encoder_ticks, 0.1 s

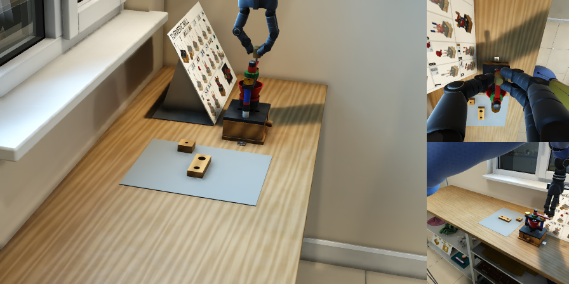R joints 124 42 -133 99 -69 23 -47, 779 -364 232, -4 0 -100, -99 -15 4, 10, tips 0 -17 176, 15 14 178, -15 16 177. Torso joints 641. Base. Camera 261 1483 814, 29 -86 -42, -94 -35 6
3457,2525,533,3180,1263,2307,1513,10,0,-17,176,15,14,178,-15,16,177,641,0,0,2048

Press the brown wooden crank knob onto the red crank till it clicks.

3450,2526,533,3181,1268,2301,1515,0,0,4,167,15,-4,171,-15,-1,170,641,0,0,2048
